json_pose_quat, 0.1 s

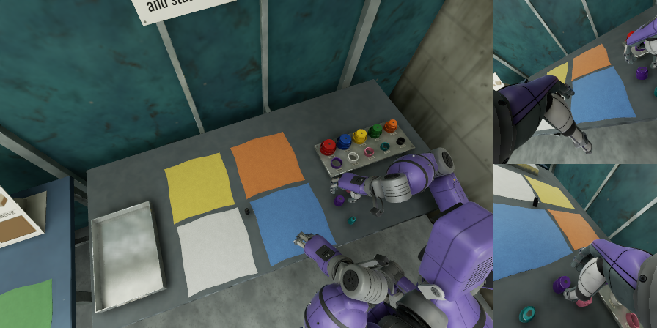R 542 -1 76, 0 0 -100, 98 21 0, 47, tips 15 16 124, 24 78 125, 7 78 126, -10 40 66. L 451 236 176, 0 0 -100, -100 0 0, 96, tips 15 12 123, 21 -106 124, 4 -106 125, -13 -107 122. Base. Camera 440 429 989, 41 -23 -88, -61 -79 -8
{"right": {"position": [0.542, -0.001, 0.076], "rotation": [0.001, 0.627, 0.779, 0.001], "gripper": 0.047, "thumb": [0.015, 0.016, 0.124], "index": [0.024, 0.078, 0.125], "middle": [0.007, 0.078, 0.126], "ring": [-0.010, 0.040, 0.066]}, "left": {"position": [0.451, 0.236, 0.176], "rotation": [0.000, 0.707, -0.707, 0.001], "gripper": 0.096, "thumb": [0.015, 0.012, 0.123], "index": [0.021, -0.106, 0.124], "middle": [0.004, -0.106, 0.125], "ring": [-0.013, -0.107, 0.122]}, "base": [0.000, 0.000, 0.000]}

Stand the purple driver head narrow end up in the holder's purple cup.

{"right": {"position": [0.542, 0.001, 0.064], "rotation": [-0.001, 0.627, 0.779, 0.003], "thumb": [0.015, 0.015, 0.124]}}
